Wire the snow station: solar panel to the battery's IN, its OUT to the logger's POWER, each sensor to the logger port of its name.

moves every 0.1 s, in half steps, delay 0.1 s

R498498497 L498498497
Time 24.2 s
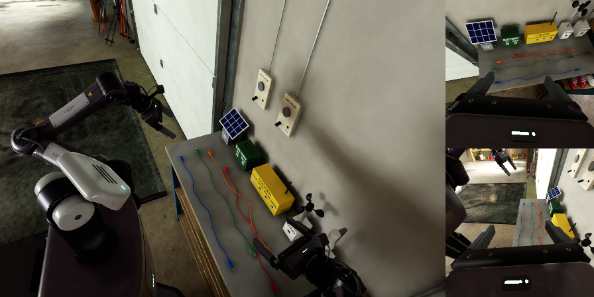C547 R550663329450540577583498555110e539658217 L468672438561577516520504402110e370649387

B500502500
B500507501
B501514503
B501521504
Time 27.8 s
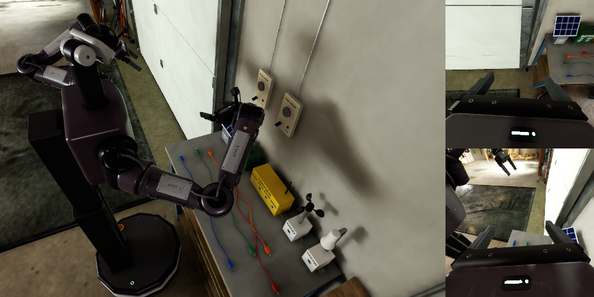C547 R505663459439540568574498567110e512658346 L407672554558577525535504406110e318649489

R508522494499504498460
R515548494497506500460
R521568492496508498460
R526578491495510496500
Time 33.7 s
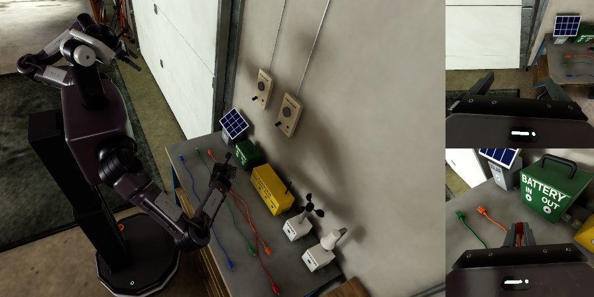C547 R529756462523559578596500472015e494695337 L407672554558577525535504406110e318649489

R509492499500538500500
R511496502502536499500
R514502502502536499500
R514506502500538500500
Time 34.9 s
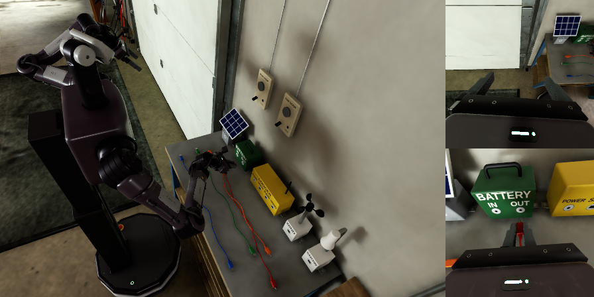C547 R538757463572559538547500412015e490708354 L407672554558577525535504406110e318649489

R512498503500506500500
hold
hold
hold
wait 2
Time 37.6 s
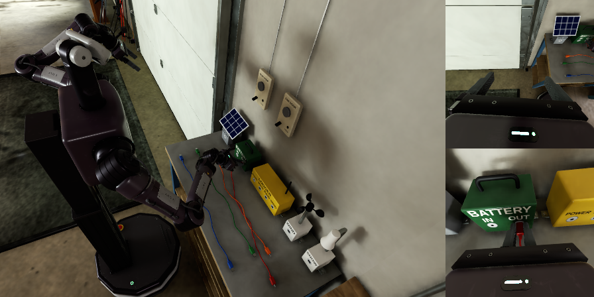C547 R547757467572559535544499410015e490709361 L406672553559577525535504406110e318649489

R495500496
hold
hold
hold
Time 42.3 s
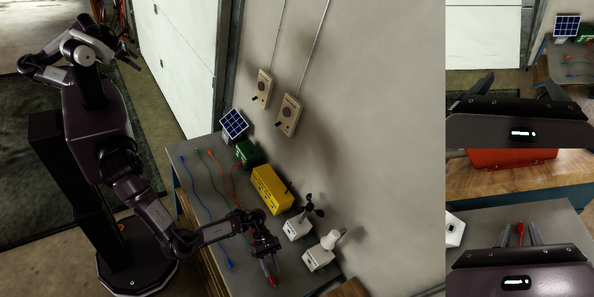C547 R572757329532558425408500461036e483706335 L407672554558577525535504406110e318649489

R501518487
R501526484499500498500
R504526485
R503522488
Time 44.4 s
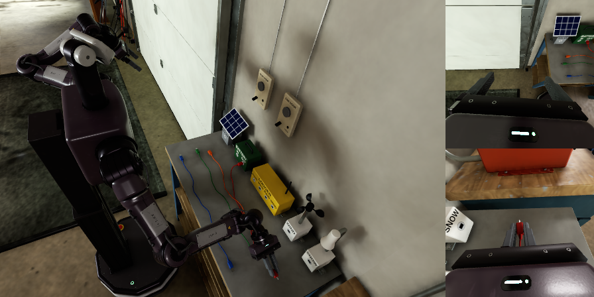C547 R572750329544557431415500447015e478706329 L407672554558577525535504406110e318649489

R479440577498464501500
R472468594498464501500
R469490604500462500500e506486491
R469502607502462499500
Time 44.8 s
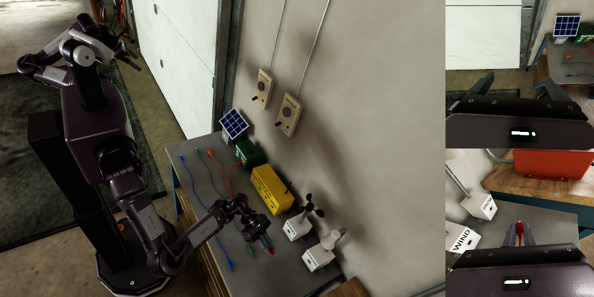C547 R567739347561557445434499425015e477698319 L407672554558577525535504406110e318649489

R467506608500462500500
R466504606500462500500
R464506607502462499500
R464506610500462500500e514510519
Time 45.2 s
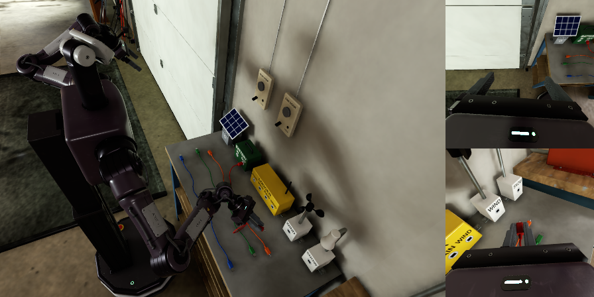C547 R559741374576557468461500408015e481694319 L407672554558577525535504406110e318649489

R466506609500462500500
R464506610500462500500
R463504609500462500500
R462506607501462502500
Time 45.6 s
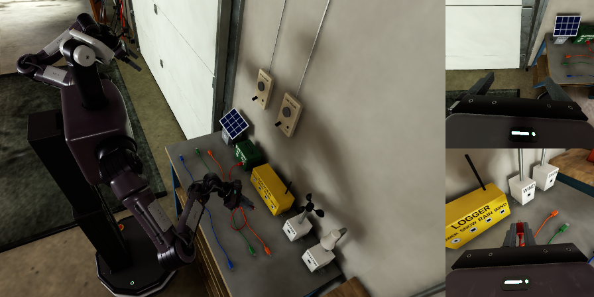C547 R552742396581557488486499401015e484697324 L407672554558577525535504406110e318649489

R460508608501460502500e485536523
R462508607502462499500
R474518603502462499500
R493536596500462500500
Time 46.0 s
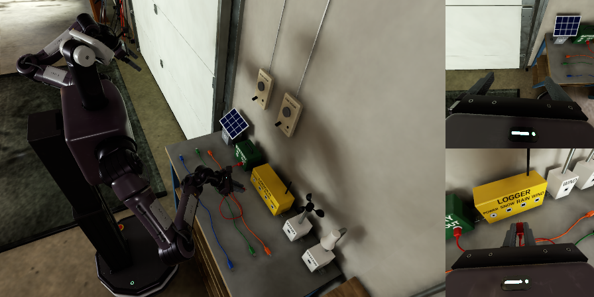C547 R544744420581557512515499401015e483703330 L407672554558577525535504406110e318649489

R515552575501464502500
R535556549501470502500
R540544525501476502500
R538526515501484502500
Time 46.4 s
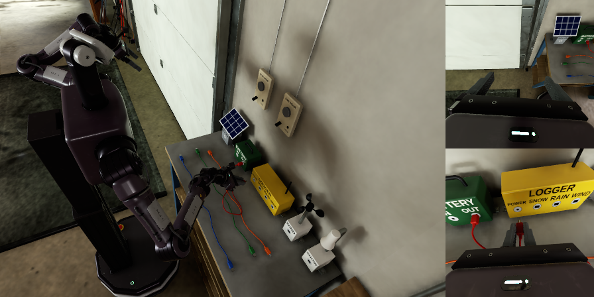C547 R549755435576557531539499408015e479709334 L407672554558577525535504406110e318649489

R529510509501492502500
R514500502
hold
hold
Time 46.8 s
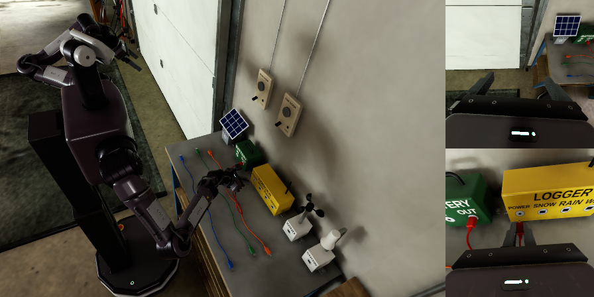C547 R554757438573558536544500410015e479710336 L407672554558577525535504406110e318649489

hold
hold
hold
R501500494
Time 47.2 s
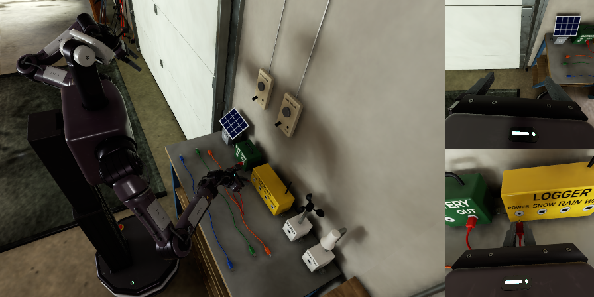C547 R554757437573558536544500410015e479709336 L407672554558577525535504406110e318649489

hold
hold
hold
hold
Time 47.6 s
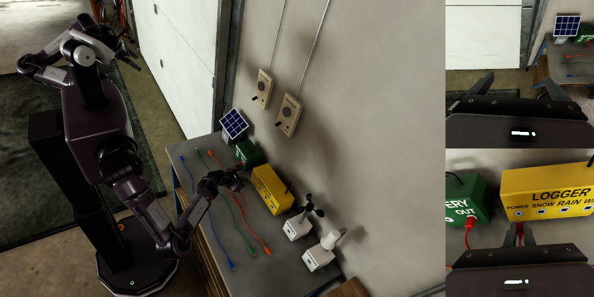C547 R554757437574558536544500410015e479709335 L407672554558577525535504406110e318649489

hold
hold
hold
hold
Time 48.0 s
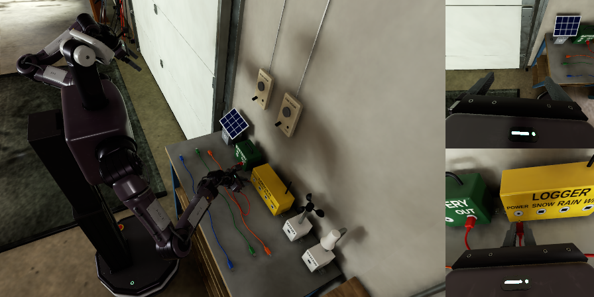C547 R554757437574558536544500410015e479709335 L407672554558577525535504406110e318649489

hold
hold
hold
hold
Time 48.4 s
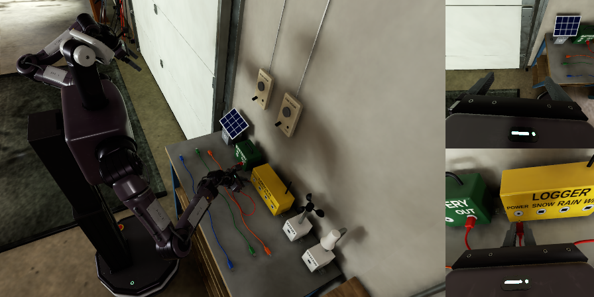C547 R554757437574558536544500410015e479709335 L407672554558577525535504406110e318649489

R506498501
R512496506
R516496508
R516498508
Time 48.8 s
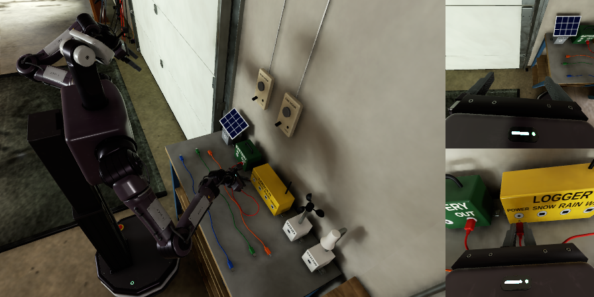C547 R556757438574558536544500410015e480710337 L407672554558577525535504406110e318649489

R514498505
R510500503
R510500503
R510500503
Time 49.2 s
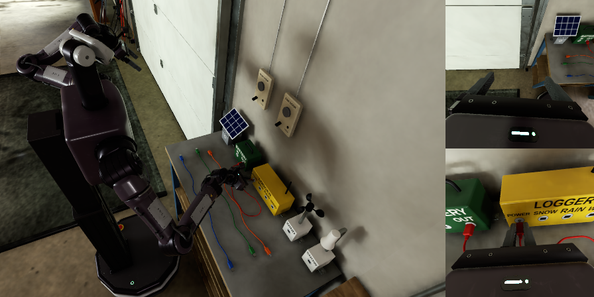C547 R558757439574558536544500410015e481710339 L407672554558577525535504406110e318649489

R510500503
hold
hold
R514500505
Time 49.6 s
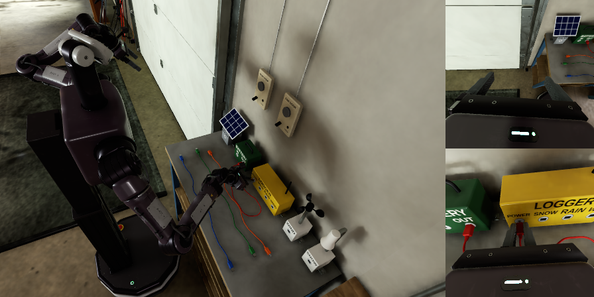C547 R559757440573558535544500410015e481710339 L407672554558577525535504406110e318649489

R518500507
R523500508e501506514
R528500512
R532500514
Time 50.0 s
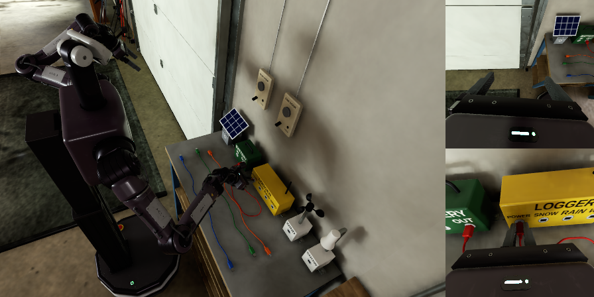C547 R560756440573559535544500410015e481711341 L406672554558577525535504406110e318649489

R529500513
R531500512
hold
hold
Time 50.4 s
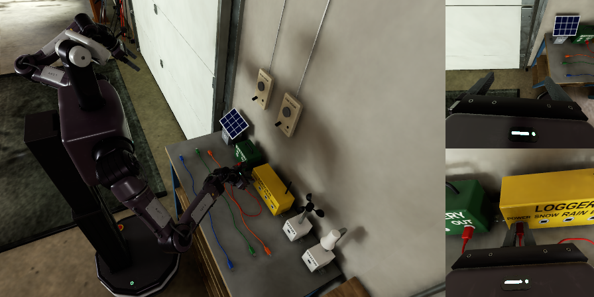C547 R560757440573559535544499410015e481711342 L406672553559577525535504406110e318649489

hold
R512500503
R499500498504500495515
R496500498
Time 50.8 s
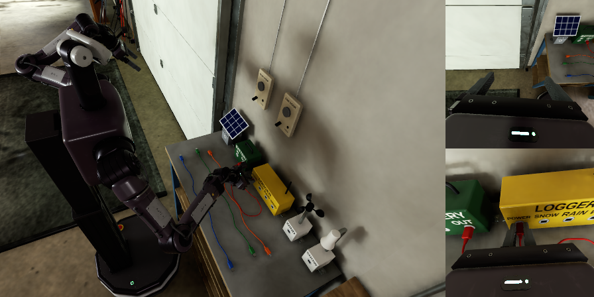C547 R560757440573558535544499410015e481711341 L407672554558577525535504406110e318648489

R496500498
hold
hold
hold
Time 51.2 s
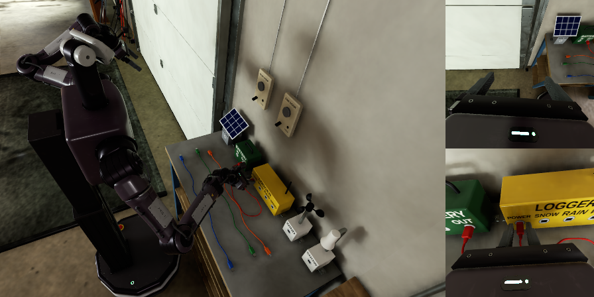C547 R560757440574557536544500410030e481711340 L407672554558577525535504406110e318649489

R496496495
R483480487500504500500
R469462478500510500500
R464456464500520500500
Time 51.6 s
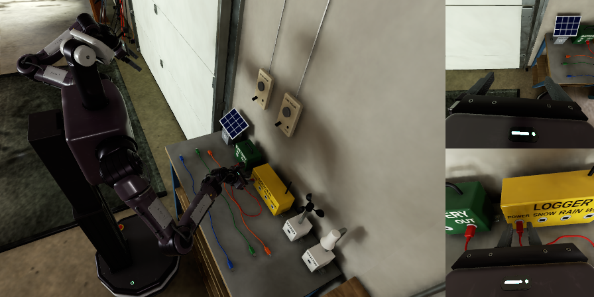C547 R557754439575557534542500409030e480710338 L407672554558577525535504406110e318649489

R469458454500530500506
R481466440500536500500
R493474429502538499500
R504486423500540500500
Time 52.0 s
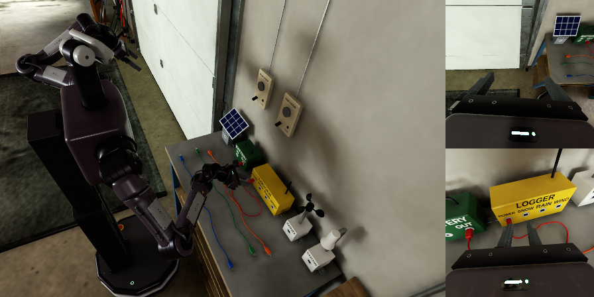C547 R552746428580557517521500402030e481707335 L407672554558577525535504406110e318649489

R513496419500540500500
R520502419500540500500
R522504422500540500500e529478513
R522504425500538500500
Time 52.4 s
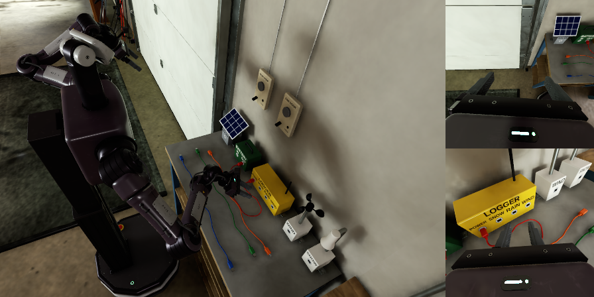C547 R555745411582557493491500400036e488701334 L407672554558577525535504406110e318649489

R522506425500538500500
R522506422499540498500
R521506423500538500500
R519504424500538500500
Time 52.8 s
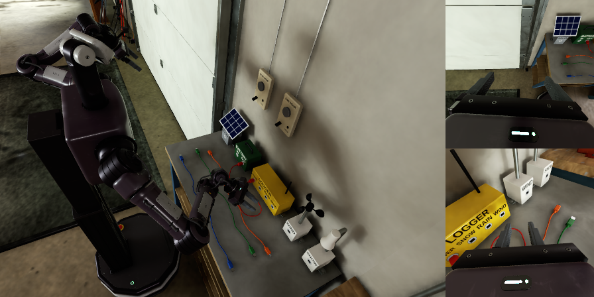C547 R560747395576557470463500407036e494695336 L407672554558577525535504406110e318649489

R516506424500538500500
R517504425500538500500
R516508427500538500500
R517510428500538500500
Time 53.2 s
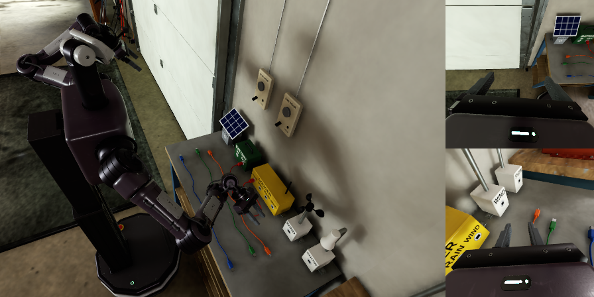C547 R564748378564557449438500422036e496693336 L407672554558577525535504406110e318649489

R517516431500536500500
R514520438500534500500
R513522446500530500500
R513526456500524500500
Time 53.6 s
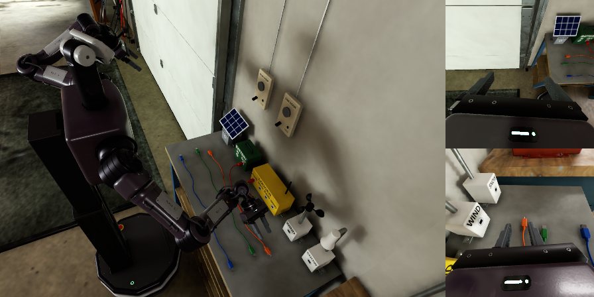C547 R568752364548557434419500442036e495696338 L407672554558577525535504406110e318649489

R510528466500518500500
R505518479500510500500
hold
hold
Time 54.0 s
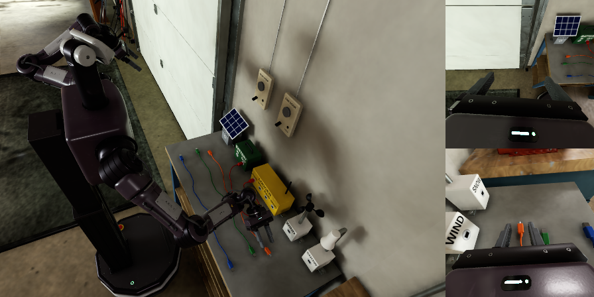C547 R570757358540557428413500452036e493701343 L407672554558577525535504406110e318649489

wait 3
R498500501
hold
R497498500
hold
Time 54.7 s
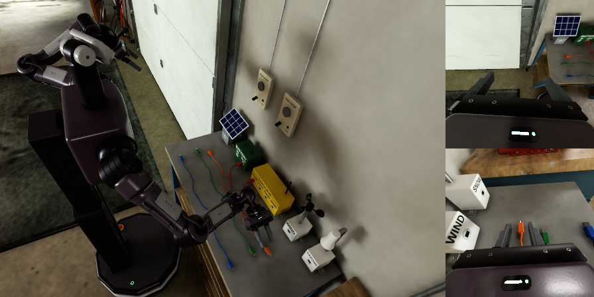C547 R570757358540557429413500451036e493701343 L407672554558577525535504406110e318649489

hold
hold
R502514493
R507528485
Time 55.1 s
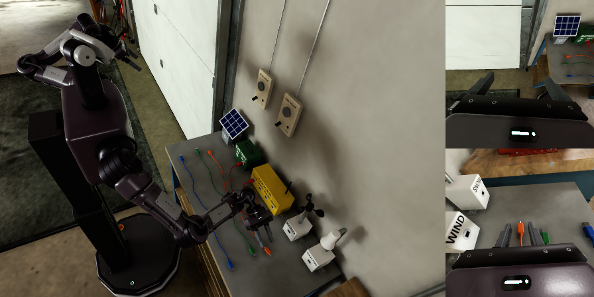C547 R570758358540557429413500451036e492702343 L407672554558577525535504406110e318649489

R505530484
R503526488500498500500
R503520490
R501514492
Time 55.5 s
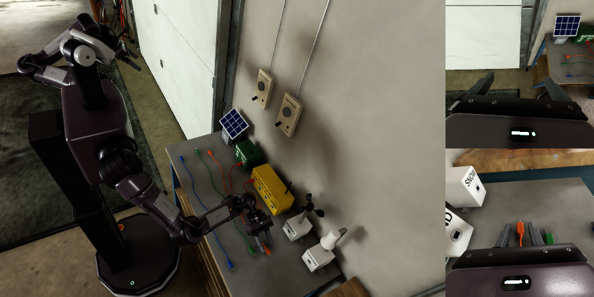C547 R571764355540557429413500451036e489706345 L407672554558577525535504406110e318649489

R499506496
R499502498
hold
R499500498501500502464
hold
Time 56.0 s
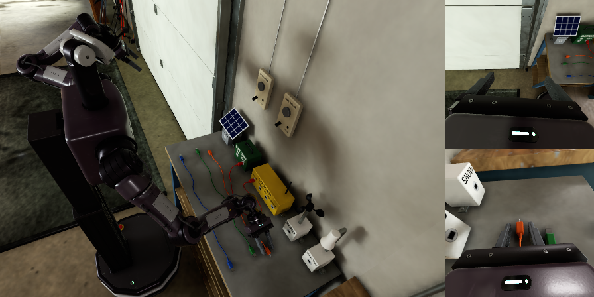C547 R572765355540557429413500450036e487708346 L407672554558577525535504406110e318649489

hold
hold
R499498498
Re501504509
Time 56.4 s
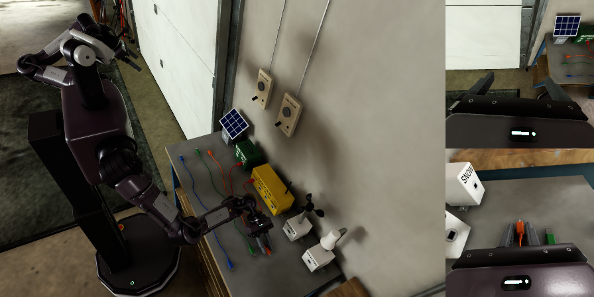C547 R572765355540558429413500450017e487708346 L407672554558577525535504406110e318649489

hold
hold
R498486501499498498500
R496462505500494497500
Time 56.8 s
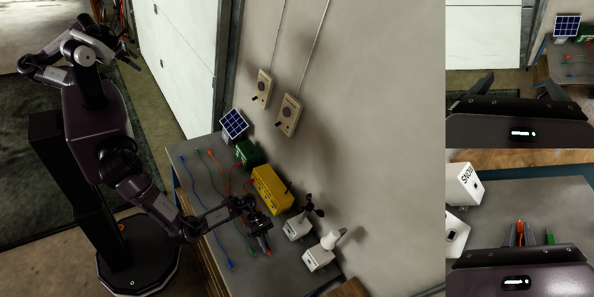C547 R572765355540558429413500450015e487708347 L407672554558577525535504406110e318649489

R497436510502488499500
R495418514500482500500
R493406518500478500500
R491398519500476500500
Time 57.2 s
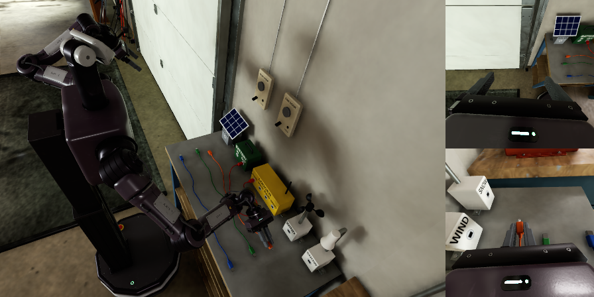C547 R571750358549557434419501441015e492696334 L407672554558577525535504406110e318649489

R488400531498474501500
R479408550498472501500
R469430570500472500500e514454482
R461462585500472500500e518468501
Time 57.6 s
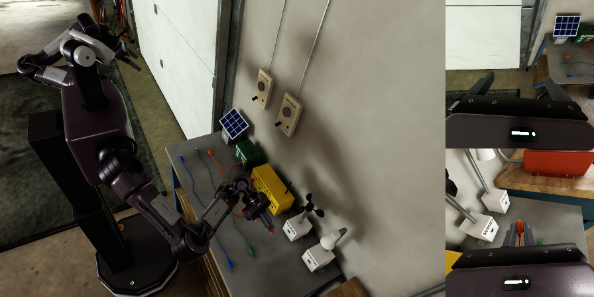C547 R568731365559557444431500427015e494686326 L407672554558577525535504406110e318649489

R456488596500472500500e519484516
R454502600503472500500e520494525
R453506601503472500500
R453508601500472500500
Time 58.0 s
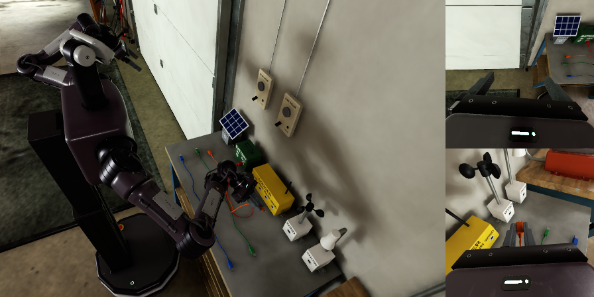C547 R559727385570558458448500414015e498681329 L407672554558577525535504406110e318649489

R453508601500472500500
R451508600500472500500
R451508600501472502500e523506555
R451508600501472502500
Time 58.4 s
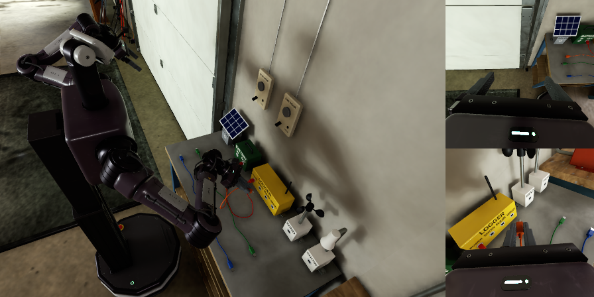C547 R547729411578557475470500404015e504681341 L407672554558577525535504406110e318649489

R451506603500472500500
R451508600500472500500
R451508600501472502500
R449508599503472500500
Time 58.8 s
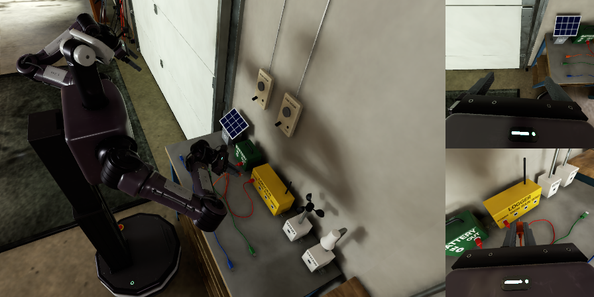C547 R536731434581558493491499400015e507685355 L407672554558577525535504406110e318649489

R449508599502472499500e501518569
R451508600500472500500e496520570
R457516598500472500500
R466532596500472500500
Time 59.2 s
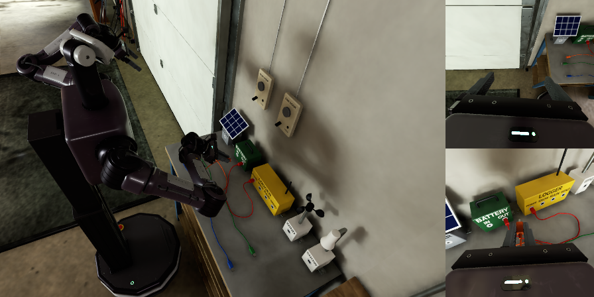C547 R525733457581558510512500401015e506690370 L407672554558577525535504406110e318648489

R487554581500470500500
R514576557503470500500
R533582535503474500500
R542572524500478500500e462550485
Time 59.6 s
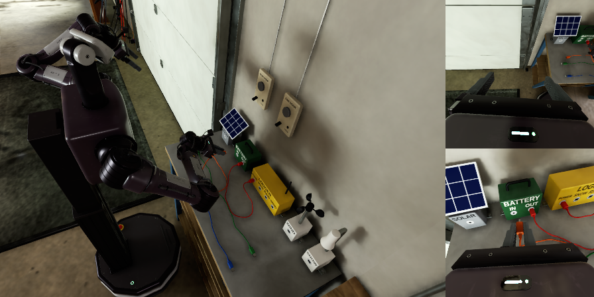C547 R523744472578558525531500405015e500698373 L407672554558577525535504406110e318649489

R541552519500484500500
R538532515501488502500
R526512508
R512504499500498500500
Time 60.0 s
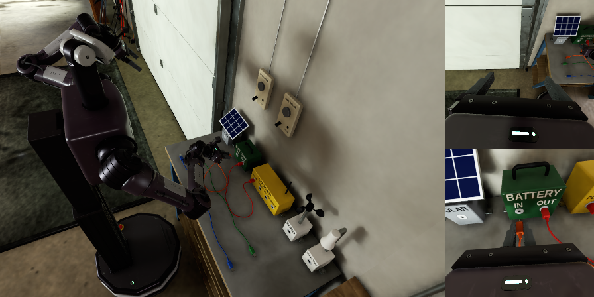C547 R532756478574558535543500410015e494706371 L407672554558577525535504406110e318649489

hold
hold
R500498497
hold
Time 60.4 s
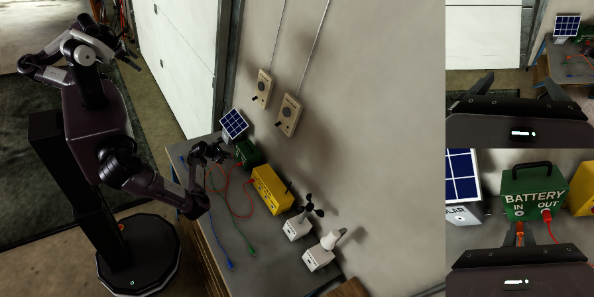C547 R534757478573558536544500410015e494706371 L407672554558577525535504406110e318649489

hold
hold
hold
R504496499502500499500
